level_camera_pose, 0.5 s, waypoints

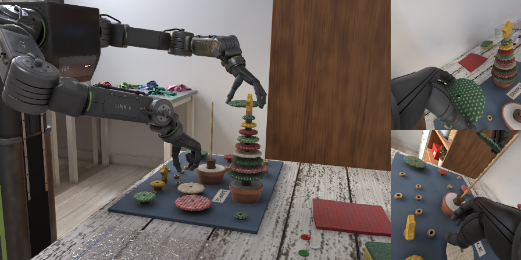R -24 340 1061, -4 99 14, 86 -4 50, 23, tips 13 22 104, 20 58 105, 6 57 105, -9 34 55, -18 33 50. L 149 184 1210, -16 94 -30, -89 0 46, 81, tips 13 13 102, 18 -90 104, 3 -90 105, -10 -84 102, -24 -84 88. Base. Camera 409, 0 22 98, 100 -1 0
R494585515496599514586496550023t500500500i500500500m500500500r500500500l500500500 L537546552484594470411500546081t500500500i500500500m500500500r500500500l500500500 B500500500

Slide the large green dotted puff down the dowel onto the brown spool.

R491589517497599513584496553026t500498501i500500501m500502501r500500501l500500499 L516537533484594470411500546076t500487503i500507502m500505501r500501500l500499500
